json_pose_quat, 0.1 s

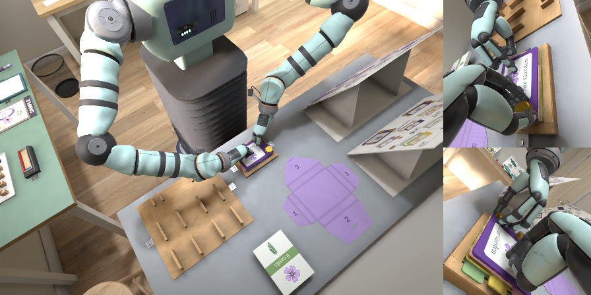R 386 -54 32, 4 42 -91, 8 90 42, 0, tips 18 37 68, 14 43 105, 5 37 63. L 356 24 36, 1 0 -100, -56 83 0, 13, tips 18 -26 104, 20 -51 105, 4 -52 105. Base. Camera 714 -304 819, -45 22 -86, 57 82 -9
{"right": {"position": [0.386, -0.054, 0.032], "rotation": [0.010, 0.043, 0.975, 0.217], "gripper": 0.000, "thumb": [0.018, 0.037, 0.068], "index": [0.014, 0.043, 0.105], "middle": [0.005, 0.037, 0.063]}, "left": {"position": [0.356, 0.024, 0.036], "rotation": [0.005, -0.290, 0.957, 0.000], "gripper": 0.013, "thumb": [0.018, -0.026, 0.104], "index": [0.020, -0.051, 0.105], "middle": [0.004, -0.052, 0.105]}, "base": [0.000, 0.000, 0.000]}

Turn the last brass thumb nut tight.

{"right": {"position": [0.385, -0.054, 0.030], "rotation": [0.010, 0.043, 0.975, 0.216], "thumb": [0.018, 0.038, 0.068], "index": [0.013, 0.045, 0.105], "middle": [0.005, 0.036, 0.063]}, "left": {"rotation": [0.003, -0.290, 0.957, 0.001], "gripper": 0.000, "thumb": [0.007, -0.046, 0.095], "index": [0.018, -0.038, 0.100], "middle": [0.005, -0.039, 0.099]}}
